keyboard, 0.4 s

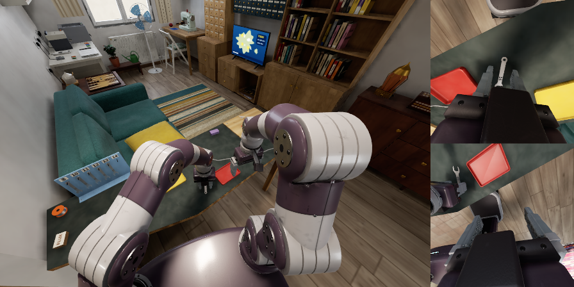R 121 534 363, 0 100 0, 94 0 34, 94. L -49 693 373, 0 100 0, -100 -1 -7, 40. Base. Camera 717, 0 73 69, 100 0 0

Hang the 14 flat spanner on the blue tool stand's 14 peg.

L> d1 f11 x21
